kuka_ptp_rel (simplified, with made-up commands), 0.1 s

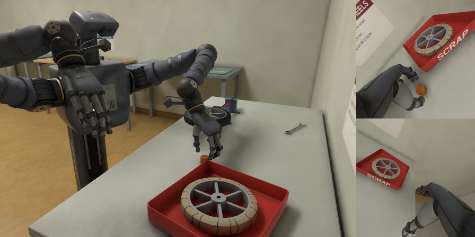R joints 126 51 -96 106 87 -84 56, 530 -210 222, 0 0 -100, 100 0 0, 96, tips 15 -12 123, 21 106 124, 4 106 125, -13 107 122, -28 104 102. L joints 118 36 -119 108 70 -61 79, 576 132 43, 0 0 -100, -100 -1 0, 48, tips 15 -15 124, 24 -78 125, 6 -78 125, -10 -40 66, -22 -39 60. Torso joints 500. Base. Camera 1069 -427 434, -70 62 -35, 66 75 0

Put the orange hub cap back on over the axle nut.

R: PTP_REL {A1 -0.10, A2 0.10, A3 -0.06, A4 0.19, A5 -0.12, A6 0.11, A7 0.10}
L: PTP_REL {A1 -0.17, A2 -0.37, A3 -1.14, A4 0.11, A5 -0.84, A6 0.94, A7 1.03}
L: GRIP(47.5)
SET_torso({t1 1.4})
